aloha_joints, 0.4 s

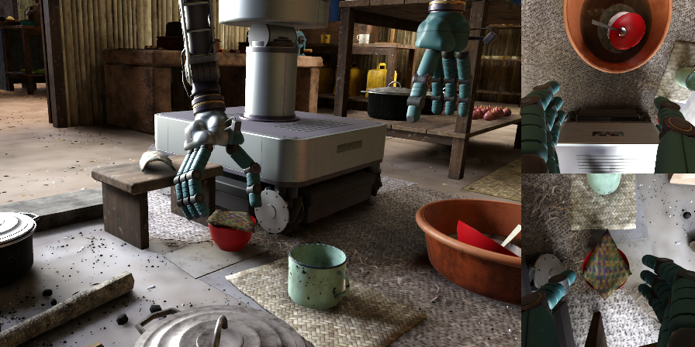R joints 66 109 -15 83 -26 -50 64, 211 -401 118, 37 -9 -92, -20 -98 1, 146, tips 0 -89 232, 37 85 235, 0 86 235, -37 85 234. L joints 3 91 6 89 87 -26 0, 552 0 366, 0 0 -100, 0 -100 0, 202, tips 0 120 232, 37 -117 234, 0 -117 234, -37 -117 234. Torso joints 23. Camera 1002 -1167 478, -64 73 -25, 74 67 3
[0.044, 1.588, 0.110, 1.558, 1.526, -0.460, -0.001, 1.00, 0.000, 0.120, 0.232, 0.037, -0.117, 0.234, 0.000, -0.117, 0.234, -0.037, -0.117, 0.234, 1.149, 1.901, -0.259, 1.448, -0.446, -0.869, 1.117, 0.73, 0.000, -0.089, 0.232, 0.037, 0.085, 0.235, 0.000, 0.086, 0.235, -0.037, 0.085, 0.234, 0.023]

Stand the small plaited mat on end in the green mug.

[0.044, 1.588, 0.110, 1.557, 1.527, -0.461, -0.002, 1.00, 0.000, 0.120, 0.232, 0.037, -0.117, 0.234, 0.000, -0.117, 0.234, -0.037, -0.117, 0.234, 1.168, 1.959, -0.255, 1.347, -0.450, -0.838, 1.128, 0.73, 0.000, -0.089, 0.232, 0.037, 0.085, 0.235, 0.000, 0.086, 0.235, -0.037, 0.085, 0.234, 0.023]
